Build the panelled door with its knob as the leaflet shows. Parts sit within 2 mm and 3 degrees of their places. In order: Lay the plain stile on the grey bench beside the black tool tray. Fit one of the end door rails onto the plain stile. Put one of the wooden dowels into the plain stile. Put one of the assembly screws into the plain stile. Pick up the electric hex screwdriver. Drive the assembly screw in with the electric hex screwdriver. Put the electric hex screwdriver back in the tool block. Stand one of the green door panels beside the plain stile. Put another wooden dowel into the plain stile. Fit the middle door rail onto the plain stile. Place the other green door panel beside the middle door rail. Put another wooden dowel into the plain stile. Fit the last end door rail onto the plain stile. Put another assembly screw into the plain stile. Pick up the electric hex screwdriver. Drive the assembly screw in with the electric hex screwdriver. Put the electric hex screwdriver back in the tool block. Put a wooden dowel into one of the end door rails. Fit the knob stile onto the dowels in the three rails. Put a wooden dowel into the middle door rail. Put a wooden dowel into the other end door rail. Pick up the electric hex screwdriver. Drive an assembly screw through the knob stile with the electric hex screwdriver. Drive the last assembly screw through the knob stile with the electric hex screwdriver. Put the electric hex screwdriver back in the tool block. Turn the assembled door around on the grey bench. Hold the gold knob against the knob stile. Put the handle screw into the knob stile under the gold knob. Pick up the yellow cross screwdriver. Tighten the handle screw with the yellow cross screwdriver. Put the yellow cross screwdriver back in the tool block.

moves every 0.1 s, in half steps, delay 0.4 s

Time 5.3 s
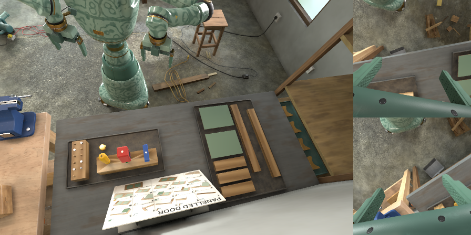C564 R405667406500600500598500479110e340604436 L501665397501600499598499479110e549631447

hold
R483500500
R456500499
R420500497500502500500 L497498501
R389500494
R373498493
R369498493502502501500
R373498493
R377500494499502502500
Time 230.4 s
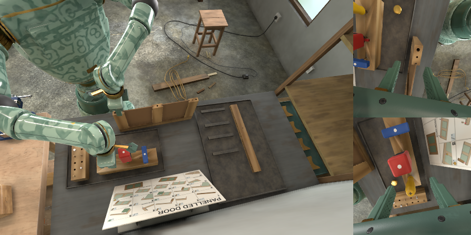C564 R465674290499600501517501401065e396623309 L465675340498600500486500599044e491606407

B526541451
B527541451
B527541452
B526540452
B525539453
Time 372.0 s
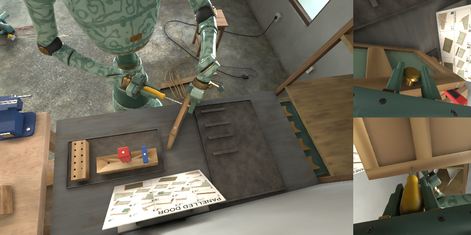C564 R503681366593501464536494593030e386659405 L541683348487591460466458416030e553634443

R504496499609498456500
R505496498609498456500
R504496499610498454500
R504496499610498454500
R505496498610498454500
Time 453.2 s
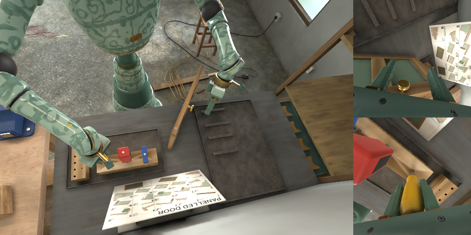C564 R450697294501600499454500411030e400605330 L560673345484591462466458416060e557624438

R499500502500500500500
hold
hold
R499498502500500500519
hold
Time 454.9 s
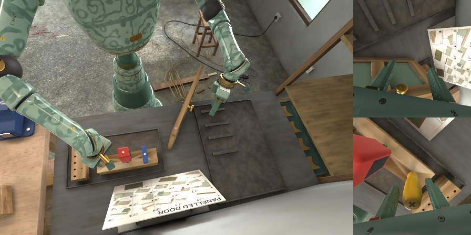C564 R451698294501600499454500411049e400605330 L562672343484591461466458416060e557622436

R500486500
hold
hold
hold
hold
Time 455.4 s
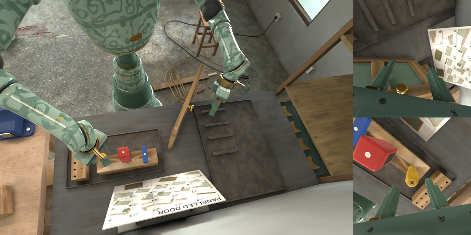C564 R451683294501600499454500411049e395597329 L562672343484591461466458416060e557622436

hold
hold
hold
R499498502
hold
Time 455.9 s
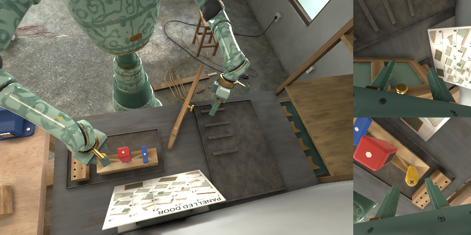C564 R450683294501600499454500411049e395597329 L562672343484591461466458416060e557622436

hold
hold
hold
hold
hold
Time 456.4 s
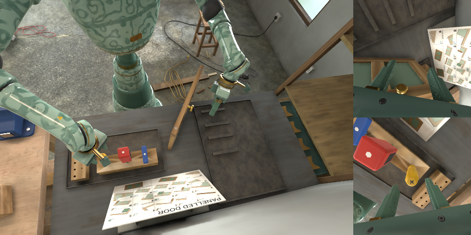C564 R450683294501600499454500411049e395597329 L562672343484591461466458416060e557622436

done
